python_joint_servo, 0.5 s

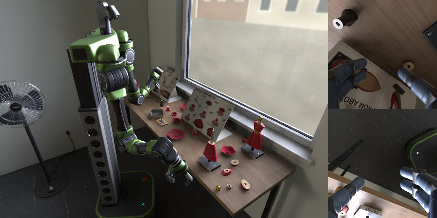R joints 51 2 120 24 -88 164, 388 -501 943, 7 15 -99, -91 42 0, 57, tips 0 -38 146, 12 36 146, -12 36 146. L joints 54 7 112 -45 -107 -89, 281 631 938, 12 26 -96, -92 40 0, 49, tips 0 34 146, 12 -33 147, -12 -33 147. Torso joints 643. Base. Camera 287 -1177 1737, 4 87 -49, 100 -6 -2
right.servo_j([0.899, 0.043, 2.093, 0.416, -1.537, 2.854])
right.gripper.move(0.057)
right.move_thumb(0.000, -0.038, 0.146)
right.move_index(0.012, 0.036, 0.146)
right.move_middle(-0.012, 0.036, 0.146)
left.servo_j([0.936, 0.126, 1.955, -0.782, -1.874, -1.562])
left.gripper.move(0.049)
left.move_thumb(0.000, 0.034, 0.146)
left.move_index(0.012, -0.033, 0.147)
left.move_middle(-0.012, -0.033, 0.147)
torso.move(0.643)
base.move(0.000, 0.000, 0.000)

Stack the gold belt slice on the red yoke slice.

right.move_index(0.012, 0.037, 0.146)
right.move_middle(-0.012, 0.036, 0.147)
left.servo_j([1.166, 0.457, 1.317, -0.669, -1.953, -1.136])
left.gripper.move(0.050)
left.move_index(0.012, -0.032, 0.146)
left.move_middle(-0.012, -0.032, 0.147)
